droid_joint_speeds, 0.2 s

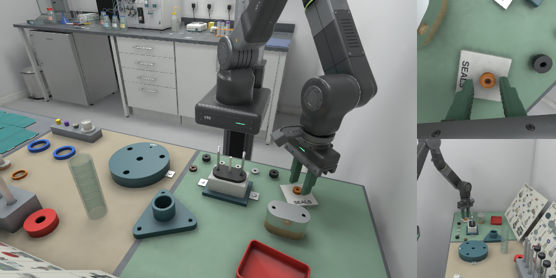R joints -41 47 91 0 42 91, 468 271 886, 0 0 -100, -76 -65 0, 33. Torso joints 500. Base. Camera 940 200 1279, -80 -27 -54, -34 94 2

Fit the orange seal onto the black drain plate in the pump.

[0.00, 0.07, 0.02, 0.00, -0.09, 0.00, 0.70, 0.000, 0.000, 0.000, 0.00]
